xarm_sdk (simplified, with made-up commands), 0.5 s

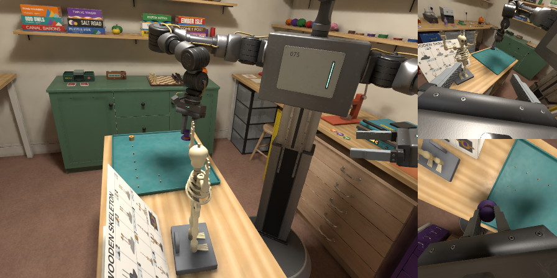R 386 -373 286, 18 -2 -98, -11 -99 0, 30. L 526 183 467, -13 -95 -28, -99 13 0, 110. Base. Camera 1179 77 726, -81 -36 -45, -44 89 8
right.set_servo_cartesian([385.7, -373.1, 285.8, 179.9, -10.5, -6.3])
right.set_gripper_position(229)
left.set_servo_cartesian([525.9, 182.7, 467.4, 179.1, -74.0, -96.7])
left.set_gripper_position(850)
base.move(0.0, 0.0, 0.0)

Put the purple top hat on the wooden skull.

right.set_servo_cartesian([424.9, -285.8, 366.2, 180.2, -10.1, -10.2])
right.set_gripper_position(158)
left.set_servo_cartesian([526.3, 183.1, 467.2, 179.1, -74.0, -96.7])
base.move(0.0, -0.2, 0.0)
